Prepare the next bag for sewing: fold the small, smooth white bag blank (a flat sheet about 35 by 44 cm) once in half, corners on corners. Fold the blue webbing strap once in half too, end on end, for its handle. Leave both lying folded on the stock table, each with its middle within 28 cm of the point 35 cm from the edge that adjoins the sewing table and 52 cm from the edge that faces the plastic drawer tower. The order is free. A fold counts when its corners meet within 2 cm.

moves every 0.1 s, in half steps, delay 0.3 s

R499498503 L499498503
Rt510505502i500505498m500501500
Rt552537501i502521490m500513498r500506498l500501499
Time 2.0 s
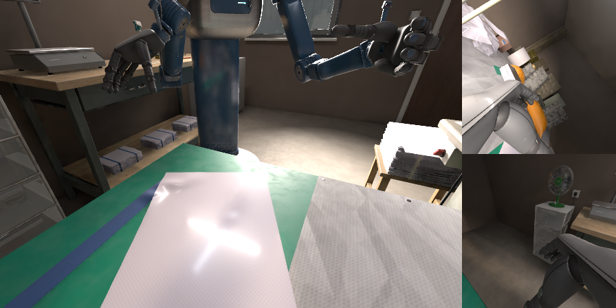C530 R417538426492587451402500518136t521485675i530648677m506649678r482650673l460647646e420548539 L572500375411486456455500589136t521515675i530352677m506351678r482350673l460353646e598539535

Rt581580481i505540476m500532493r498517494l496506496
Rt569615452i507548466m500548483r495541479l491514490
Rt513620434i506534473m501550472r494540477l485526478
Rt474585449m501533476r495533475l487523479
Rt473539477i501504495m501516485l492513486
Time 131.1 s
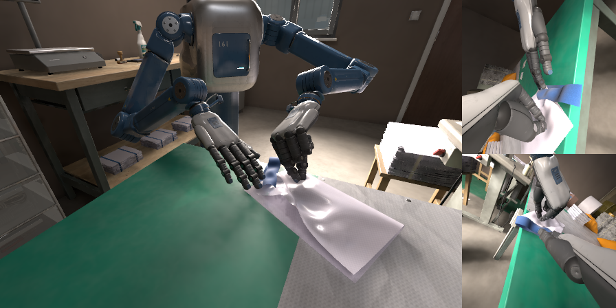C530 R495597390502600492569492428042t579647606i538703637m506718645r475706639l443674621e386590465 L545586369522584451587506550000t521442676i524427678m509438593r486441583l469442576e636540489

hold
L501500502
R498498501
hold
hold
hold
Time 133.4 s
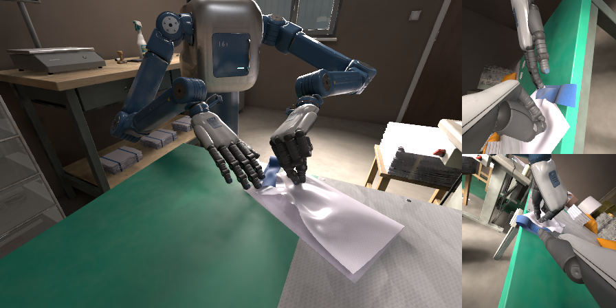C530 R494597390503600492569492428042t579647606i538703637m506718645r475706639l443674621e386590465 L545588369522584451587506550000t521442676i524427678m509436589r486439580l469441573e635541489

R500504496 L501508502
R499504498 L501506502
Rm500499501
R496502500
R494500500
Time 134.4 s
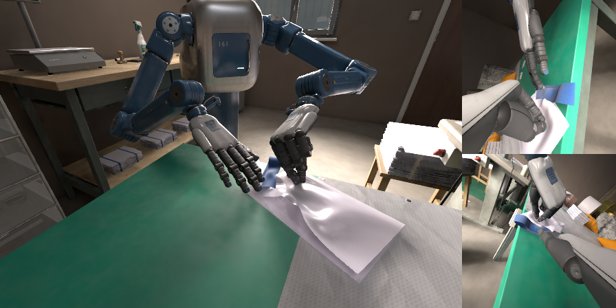C530 R494598387505600492569491428042t579647606i538703637m507719643r475706639l443674621e385590466 L545588368522584451587506550000t521442676i524427678m509436589r486439580l469441573e635541489

R494500500m498497503
R496500500
Rm498497503
hold
hold
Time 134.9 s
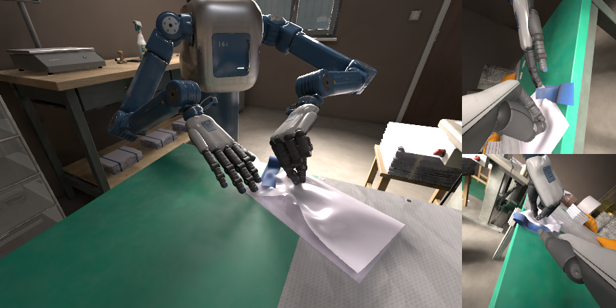C530 R491598387505600492569491428042t579647606i538703637m507718644r475706639l443674621e383589466 L545588368522584451587506550000t521442676i524427678m509436589r486439580l469441573e635541489

R501494502
R501490502
R501484502
R499480498m500501500
R491472482498492501500m501502498
R483468464498482501500
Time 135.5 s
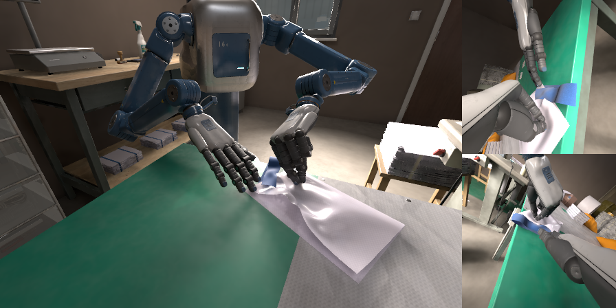C530 R491597387505600492569491428041t579647606i538703637m505716647r475706639l443674621e383589466 L545588368522584451587506550000t521442676i524427678m509436589r486439580l469441573e635541489

R476474445496474500500
R474486433495468498500
R473496427495466498500
R475500426495466498500
R480506428494466496500
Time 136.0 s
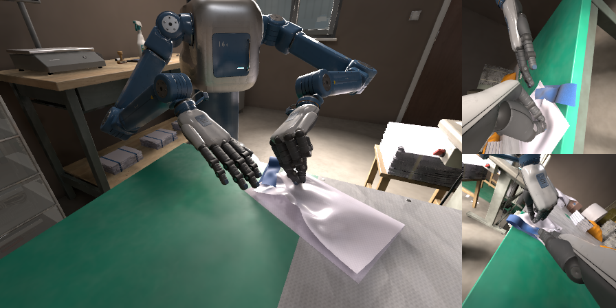C530 R488591379505599491578491438042t579647606i538703637m506717645r475706639l443674621e381583460 L545588368522584451587506550000t521442676i524427678m509436589r486439580l469441573e635541489

R485510429492466497500
R487512430492466497500
R492510430493466498500e535484458
R497512432493466498500
R502514435493466498500
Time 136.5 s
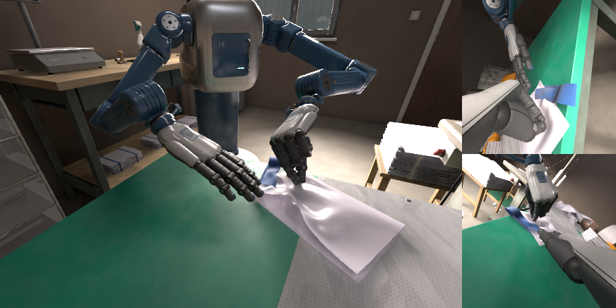C530 R483593362509599489592488464042t579647606i538703637m506717645r475706639l443674621e378574450 L545588368522584451587506550000t521442676i524427678m509436589r486439580l469441573e636541489

R507518437493468498500
R513518439493468498500
R517518450494472500500
R524516463496480500500
R534510482496490501500
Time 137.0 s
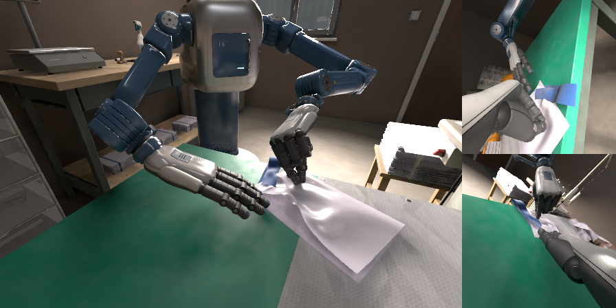C530 R483597342515598487599485498042t579647606i538703637m506717645r475706639l443674621e388569439 L545588368522584451587506550000t521442676i524427678m509436589r486439580l469441573e635541489

R540504497
R542498509498500501500
R537498511
R528498511
R519498510
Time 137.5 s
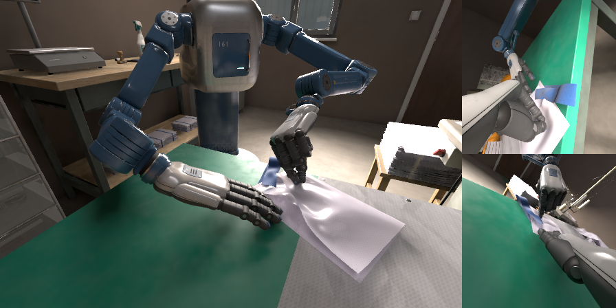C530 R491600336516598487598485512042t579647606i538703637m506718644r475706639l443674621e401565430 L545588368522584451587506550000t521442676i524427678m509436589r486439580l469441573e636541489

hold
hold
R499498503
hold
R501498502
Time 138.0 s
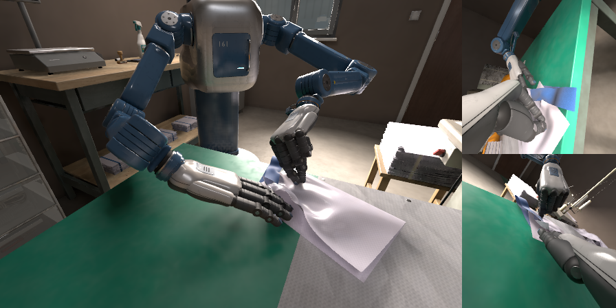C530 R496600337516598487598485511042t579647606i538703637m506718645r475706639l443674621e403567430 L545588368522584451587506550000t521442676i524427678m509436589r486439580l469441573e636541489

hold
hold
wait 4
R496498506
R492498512
R487498516
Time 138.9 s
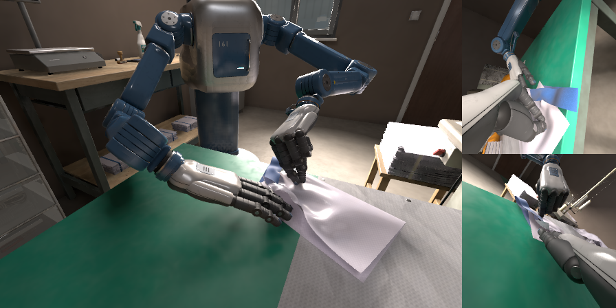C530 R496601338516598487598485511042t579647606i538703637m506718645r475706639l443674621e403567431 L545588368522584451587506549000t521442676i524427678m509436589r486439580l469441573e636541489

R485498517
R481498518
R479498519
R481498518
R485498517
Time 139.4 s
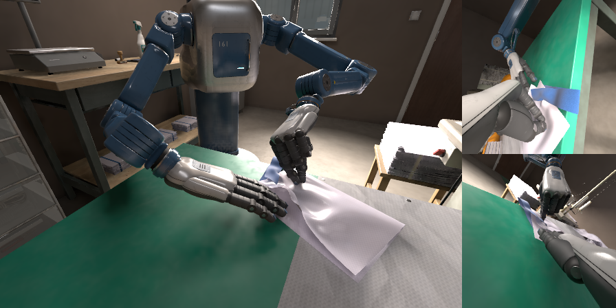C530 R493601340516598486598485511042t579647606i538703637m506718645r475706639l443674621e400568432 L545588368522584451587506549000t521443676i524427678m509436589r486439580l469441573e636541489

R488498513
R491496510
hold
R499498503
hold
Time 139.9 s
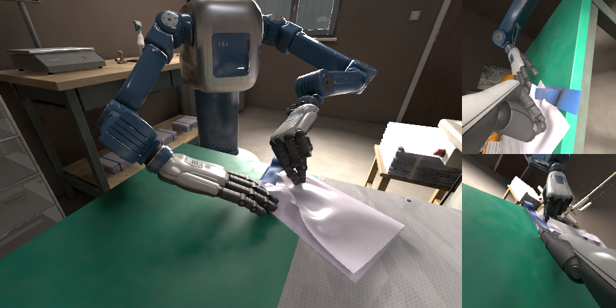C530 R489600344516598486598485511042t579647606i538703637m506718645r475706639l443674621e395569436 L545588368522584451587506549000t521443676i524427678m509436589r486439580l469441573e636541489

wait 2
L501498502
L501488502
L500474500
L497458497t501491497i501510497
L490442485t501490497i501511496
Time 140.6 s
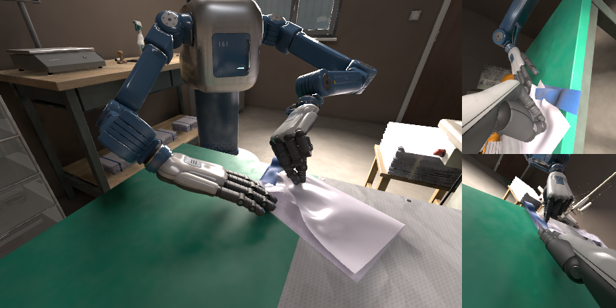C530 R489601345516598487598485511042t579647606i538703637m506718645r475706639l443674621e394569436 L545588368522584451587506550000t521442676i524427678m509436589r486439580l469441573e636541489

L481432469
L472434451i502511496
L466450442i502510497
L464472435
L464492435500500500500t501496499i500504499m500499499r499500499l500499499
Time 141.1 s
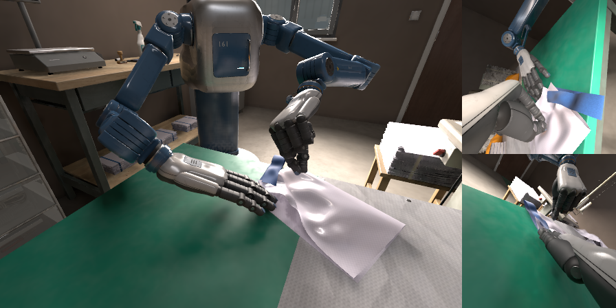C530 R489600345516598487598485511042t579647606i538703637m506718645r475706639l443674621e394569436 L542576364522584451587506549000t521443676i524427678m509436589r486439580l469441573e634536484

R500498504 L473516453t501497499i500502499m500501503r500501502l501501502
R498498505 L483532474t501497499i500501499m500501506r500502505l501502505
R495496509 L495534493t501497499m500502508r500502507l501502506e488514496
R494496507 L498528501t501496499i500498500m500501508r500502507l501502506
R491498506 L496522501m500501507r500502506l501501505
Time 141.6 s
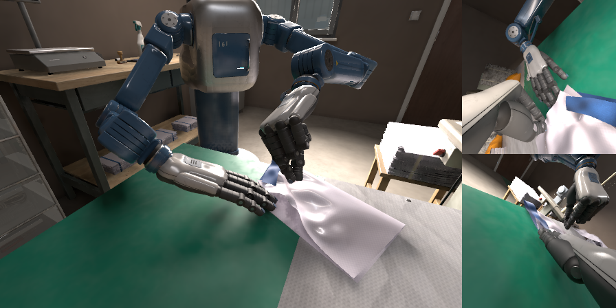C530 R488601345516598487598485511042t579647606i538703637m506718644r475706639l443674621e394569436 L534574349523585453587504550000t520445677i524428678m509437591r486440581l469441573e622532471

R491498504 L491526504t501496499r500501504
R491498504 L490522502500500500500m499500503r500500503l501500502
R490496502 L490522502t501492498i501503499m499500500r500500501l501500500
R490496502 L494520500t501488496i501507497m500500496r500499496l501499497
R490496502 L494520500t501486496i501509497r500500496
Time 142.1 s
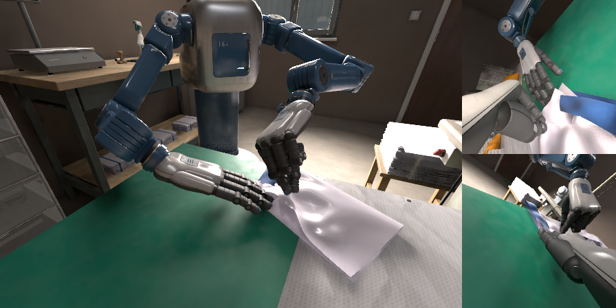C530 R486601346516598487598485511042t579647606i538703637m506718645r475706639l443674621e392569437 L532581348522585452587505550000t521446677i524429678m509439602r486443590l470444582e620535471

R493498503 L494518500m501500496r500500496l501499497
R494498502 L494516502t502486496m500500496r500499496l500499497
L497512503m500500496r500499496l500499497
R499496503 L499506503t502489497i501506498m500500496r500499496l500499497
L501502502t502488497i501507498m500500496r499499496l500499497
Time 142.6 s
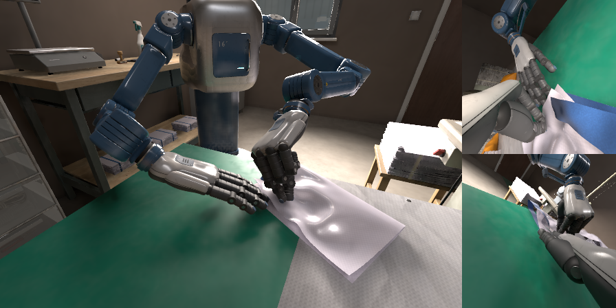C530 R484601346516598487598485511042t579647606i538703637m506718645r475706639l443674621e390569438 L530587347523585452587505550000t520445677i524430678m509438597r486442587l470443578e617538471

Lt502489497m500499496l500499497
Lt502492498i501504499m500498498r499498498l500500499
Lm500499501r500499501l501501501
Li501506498m500500503r500500502l501501502
Lt501492498m500501503r500501503l501501502
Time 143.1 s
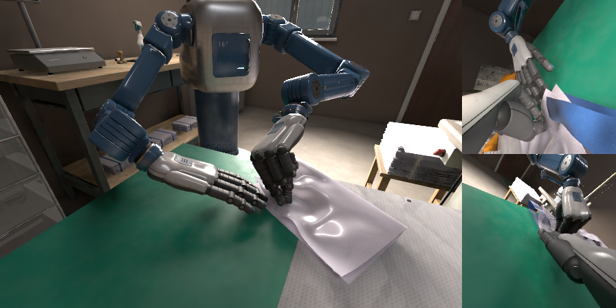C530 R483600346516598487598485511042t579647606i538703637m506718645r475706639l443674621e390569438 L529588348523585452587505550000t520444677i524428678m509438591r486441581l469441573e617539471

Lm500500502
R503498503 Lm500500502l501500501
hold
hold
hold
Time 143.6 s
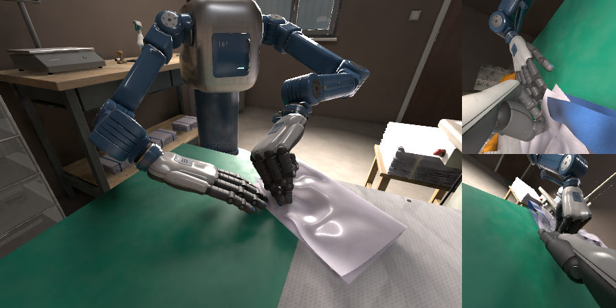C530 R483600346516598487598485511042t579647606i538703637m506718645r475706639l443674621e390569438 L529588348523585452587505550000t520445677i524429678m509437594r486441584l469442576e617539471

hold
hold
R501496502
hold
hold
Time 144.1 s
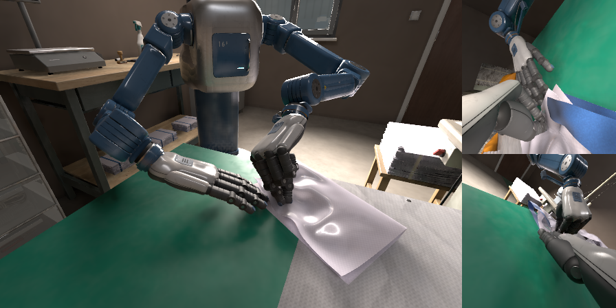C530 R484601346516598487598485511042t579647606i538703637m506718645r475706639l443674621e390569438 L529588348523585452587505550000t520445677i524429678m509437595r486441584l470442576e617539471

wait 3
L501500502
L501502502
L501504502
L501508502t502490497i501506498
Lt502489497i501507498m500500499r500500499
Lt503488497i502508497m500499497r500499498l500500498
Lt503487497i502509497m500499496r500499497l500499497
Lt503487496i502511496m500499496r500499497
Lt502487496i501512496r500499497
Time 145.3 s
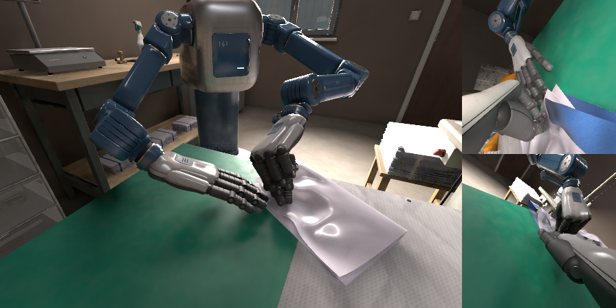C530 R484600346516598487598485511042t579647606i538703637m506718645r475706639l443674621e390569438 L529588348523585452587505550000t519444677i524429678m509437595r486441584l470442576e617540471

Ll500499499
Lt503487496m500500499
hold
hold
hold
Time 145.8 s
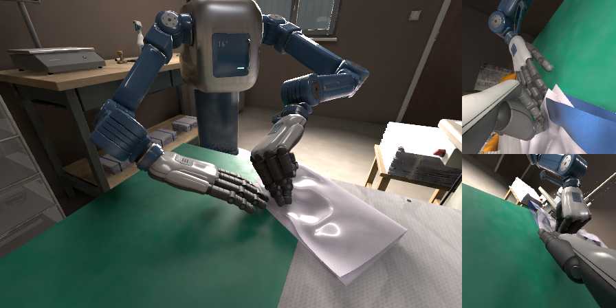C530 R484600346516598487598485511042t579647606i538703637m506718645r475706639l443674621e390569438 L529588348523584452587505550000t519443677i524428678m509436590r486439580l469441573e617540471

R496496500
R490496497
R482494492
R475494491 L501504502
R467492487
R464492486 L501506502
R475492491
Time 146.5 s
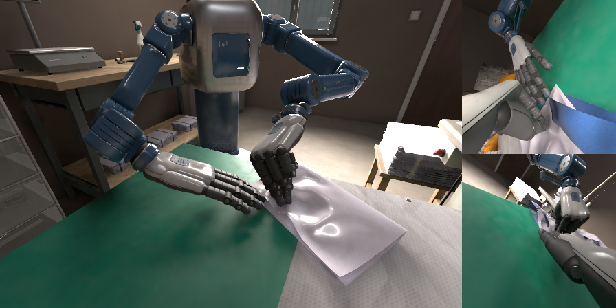C530 R481600345516598487598485511042t579647606i538703637m506718645r475706639l443674621e389569438 L529588348523584452587505550000t519443677i524428678m509436589r486439580l469440572e617540471

hold
hold
hold
hold
L504488505
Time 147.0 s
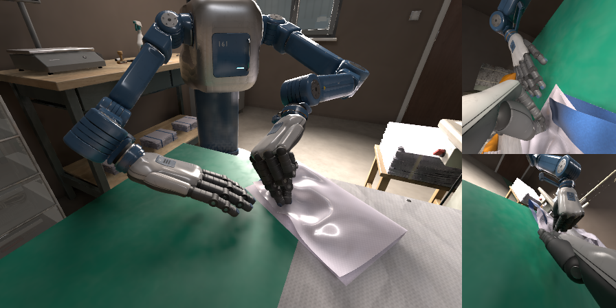C530 R475599342517598487598485512042t579647606i538703637m506718645r475706639l443674621e387567438 L529588348523584452587505550000t519443677i524428678m509436589r486439580l469440572e617540471

L507478508
L508458510t503489497i502510497
L505446513i502509497
L504432526i502510497
L502430544t502486496i501511496
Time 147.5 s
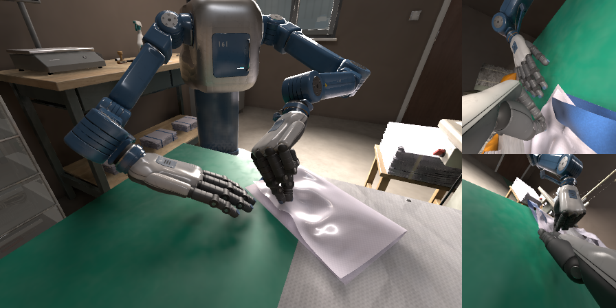C530 R475599342516598487598485511042t579647606i538703637m506718645r475706639l443674621e387567438 L530586348523585452587505550000t520443677i524428678m509436589r486439580l469440572e618539471

L502434566500500500500i501512496
L500444582t502496499i500501500
L498462582t502496499i500501500m500501506r500502505l501502504
L499476569t502497499i500499500m500502510r500503508l502503507e528492521
L499490541t501497499m500502511r500502510l501503508
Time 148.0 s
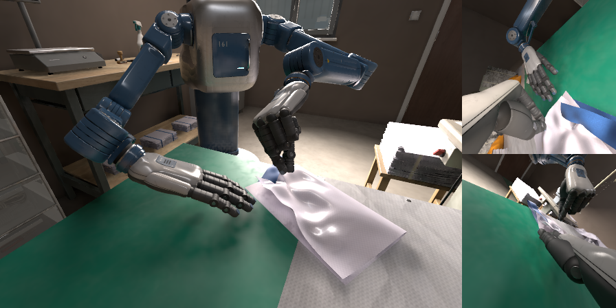C530 R475599342516598487598485511042t579647606i538703637m506718645r475706639l443674621e387567438 L531570359522584451587506549000t519443677i524427678m509436589r486439580l469440572e624534474

L500496517t502496499i501503499m500501508r500501507l501502506
Lt502495499i501505499m500500503r500500503
Lt502495498m500499499r500500499l501500500
Lt501496499i500504499
Lt501498499i500502499m499500500r499500500
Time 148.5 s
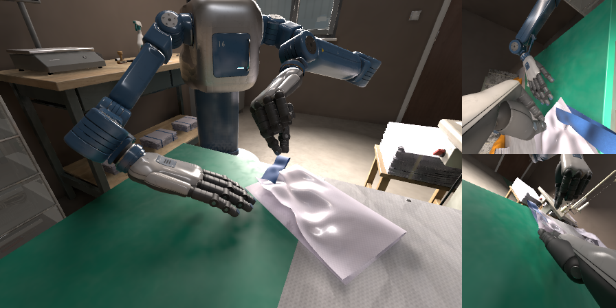C530 R475599342516598487598485511042t579647606i538703637m506718645r475706639l443674621e387567438 L530566370522584451587505549000t520442677i524425679m509439602r486442591l470444582e630532478

Lt501497499m500500502r500500501l500500501
Lt501497499r500500502
Lt501497499i500498500m500500502r500500502l500500502
Li500497501m500500502r500501502
Lt501497499m500500502r500501502l500500502
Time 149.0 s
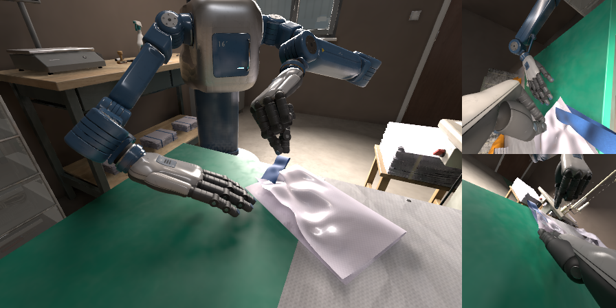C530 R475599342516598487598485511042t579647606i538703637m506718645r475706639l443674621e387567437 L530566370523585452587505549000t520445677i524428678m509438602r486442590l470444582e630532478

Lm500500502
Lt501495498i500501499m500501500l501500500
Lm500500499r500499499l501500499
Li500502499m500500497r500499498l501500498
Lt501496499i500498500m500500498
hold
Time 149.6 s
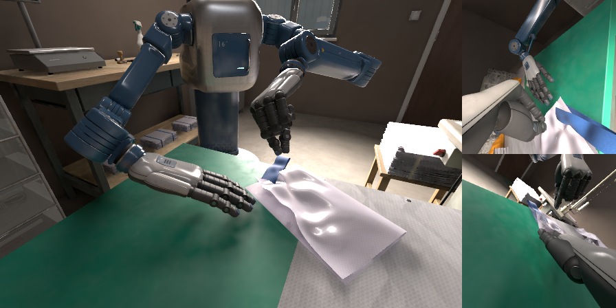C530 R475599342516598487598485511042t579647606i538703637m506718645r475706639l443674621e387567438 L530566370523585452587505549000t520444677i524426679m509438605r486443593l470444584e630532478

Lm500500501
hold
Lt501496499
Ll500500501
Li500497501r500500501
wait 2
Lt501495498i500500499m500500499r500500499l500500499
Lm500500497r500500497l500500497
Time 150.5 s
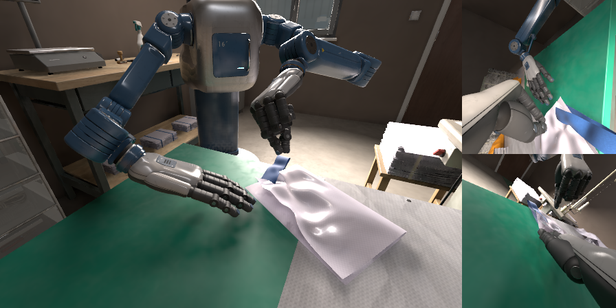C530 R475599342516598487598485511042t579647606i538703637m506718645r475706639l443674621e387567438 L530566370523585452587505549000t520445677i525428678m509438603r486442592l470444583e630532478

Lm500500496r500499496l500499497
Lt501496499i500498500m500500498r500500498
hold
hold
Lt501496498i500497500
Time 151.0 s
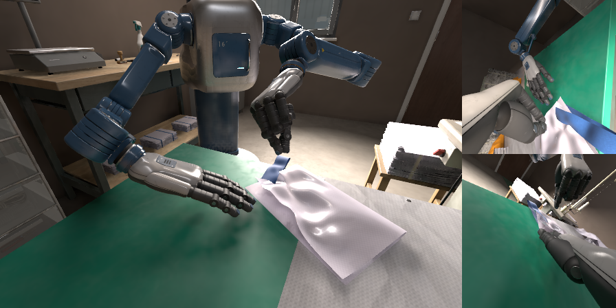C530 R475599342516598487598485511042t579647606i538703637m506718645r475706639l443674621e387567438 L530566370523585452587505549000t520445676i525428678m509438600r486442589l470444581e630532478

Ll501500501
hold
Li500497500l501500500
L497498503t500502500i499488503m500500501r500500501l500501501
L494498502t500515500i498478502m500500504r500500503l500501502
L493508503t500523500i498477500m500500505
L494516502i497479499m500500504r499500503l500500503
L495524504t500509500i498487499
L495526504r500500502
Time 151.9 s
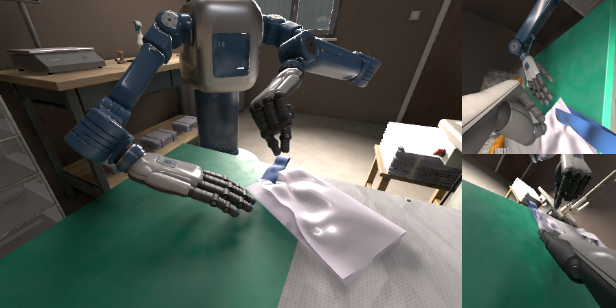C530 R475599342516598487598485511042t579647606i538703637m506718645r475706639l443674621e387567438 L530566370522585452587505549000t520449676i524419680m509438601r486443590l470444582e630532478

L494528507t501499500
L496526506
L495526504
L497526503
L497526503t500499501
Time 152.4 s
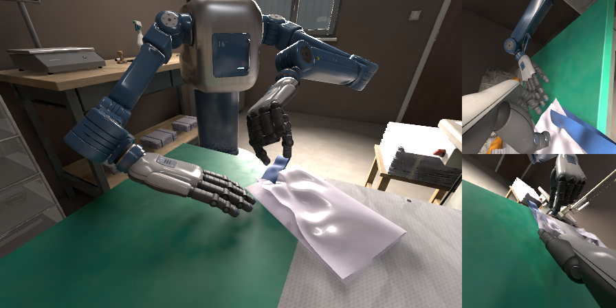C530 R475599342516598487598485511042t579647606i538703637m506718645r475706639l443674621e387567438 L528572371523585452587505550028t521468676i522398679m509438605r486443594l470444585e628536478

L500524504
L500524504
L500524504
L500524504
L501520502i499501500
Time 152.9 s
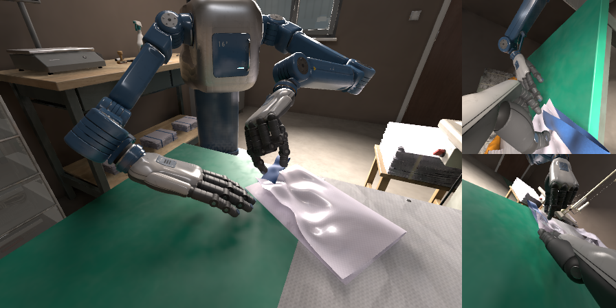C530 R475599342516598487598485511042t579647606i538703637m506718645r475706639l443674621e387567438 L527579371522585452587505549027t521466677i522398679m509438605r486443594l470444585e627540480

L503516501
L501510502i499502500
hold
L501500502t500499500
hold
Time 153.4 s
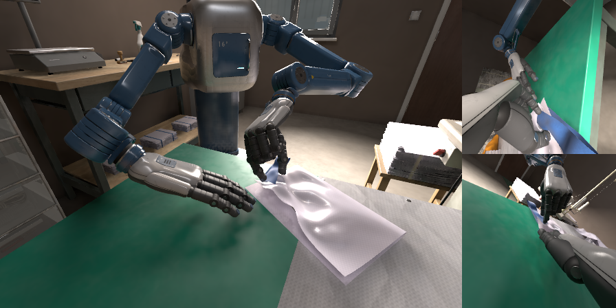C530 R475599342516598487598485511042t579647606i538703637m506718645r475706639l443674621e387567438 L527585371523585452587505549026t521466677i521398679m509438605r486443594l470444585e627543481

Li500502500
Li500502499
hold
hold
L501500502
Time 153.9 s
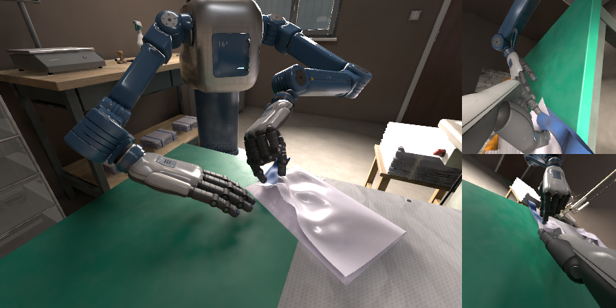C530 R475599342516598487598485511042t579647606i538703637m506718645r475706639l443674621e387567438 L527586371522585452587505549025t521465677i521400679m509438605r486443594l470444585e627544481

L501504502
L501508504
L501508504
L501510502
L501510502
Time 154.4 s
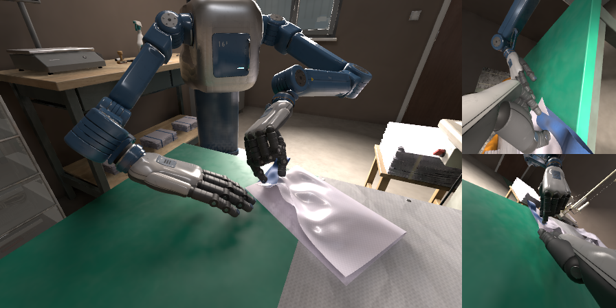C530 R475599342516598487598485511042t579647606i538703637m506718645r475706639l443674621e387567438 L527587371522585452587505549024t521465677i521402678m509438605r486443594l470444585e627544481

L501510502t502501500
Lt504501500
hold
Lt506501500
hold
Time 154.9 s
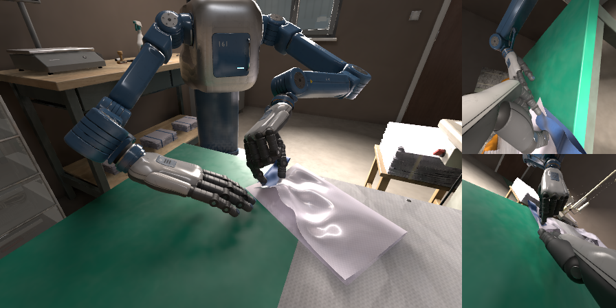C530 R475599342516598487598485511042t579647606i538703637m506718645r475706639l443674621e387567438 L527588372523584452587505549023t518464676i521401678m509438605r486443594l470444585e626545482

Lt507501501i500501500
hold
Lt508502501
Lt508502501
Lt509502501
hold
Lt509502501
L501496502500500500500t509502501
L503492501499500503500t510502501
L501484504
L503472507
L499456509t501500500
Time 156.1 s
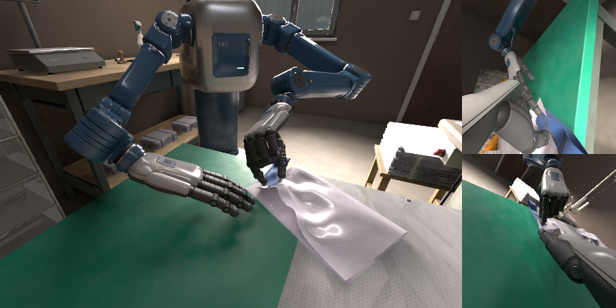C530 R475599342516598487598485511042t579647606i538703637m506718645r475706639l443674621e387567437 L527588371524584452587504549023t521465677i521402678m509438605r486443594l470444585e626544481

L498444512t494499499
L496440517t493499499
L497442520
L498452522
L500472515t499500500
